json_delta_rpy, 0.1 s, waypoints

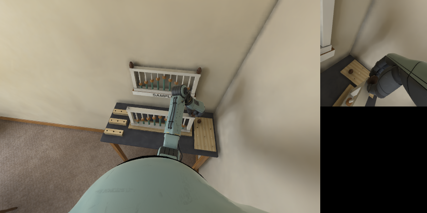R 568 -317 1059, 1 0 -100, -21 -98 0, 23, tips 20 35 149, 31 76 150, 9 77 150, -14 52 67. Base. Head -9 53. Camera 104 -12 1803, 60 -10 -79, -16 -99 0

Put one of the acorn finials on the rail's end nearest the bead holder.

{"arm": {"position": {"x": -0.5, "y": 0.1, "z": 0.3}, "rotation": {"roll": 0.0, "pitch": 0.7, "yaw": -14.7}, "grip": 0.07, "thumb": {"thumb_x": 0.5, "thumb_y": 14.6, "thumb_z": -3.6}, "index": {"index_x": -0.9, "index_y": -4.4, "index_z": -1.3}, "middle": {"middle_x": -0.9, "middle_y": -9.0, "middle_z": -2.9}, "ring": {"ring_x": 0.0, "ring_y": 0.1, "ring_z": 0.0}}, "base": {"forward": -0.1, "left": 0.0, "turn_left": 0.0}, "head": {"pan": 0.1, "tilt": 0.0}}
